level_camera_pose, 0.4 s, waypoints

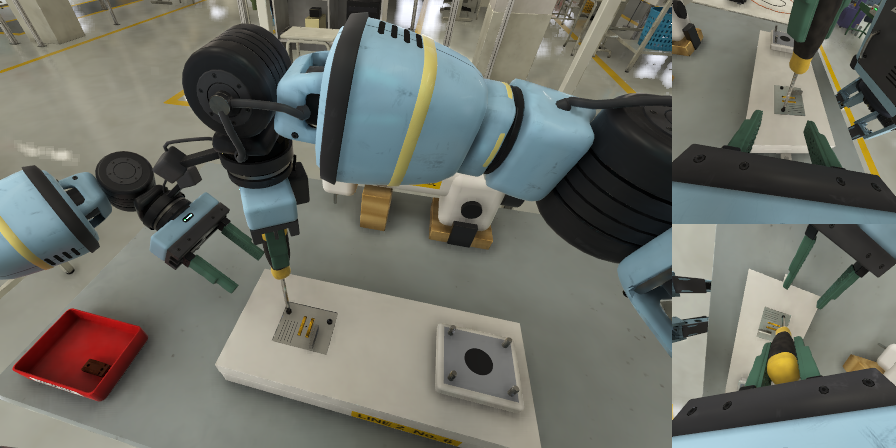R -76 305 266, 0 100 1, -31 -1 95, 29. L -145 391 300, 77 52 -35, -41 -1 -91, 59. Base. Head 6 45. Camera 528, 0 70 71, 100 0 0
R481576316500600501469499595029 L464598325577552465459499409059 B500500500 E500500

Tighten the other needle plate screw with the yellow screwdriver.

R481577316499600501559500580000
